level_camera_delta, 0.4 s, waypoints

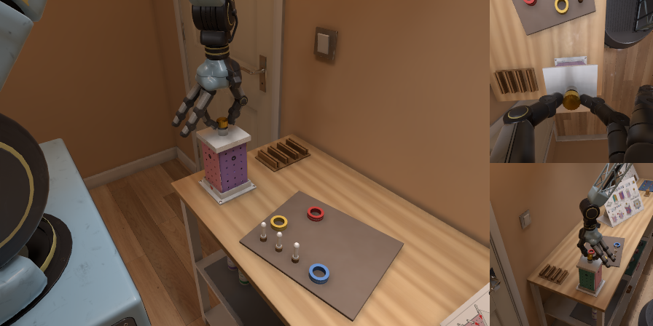R -74 417 811, 0 100 0, -88 0 -47, 28, tips 0 -27 175, 30 120 161, 0 24 178, -30 122 159. Base. Camera 1474, -2 57 82, 100 3 0

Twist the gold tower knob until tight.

R500500501500543500484t500510497i500488508m500485495r500488510
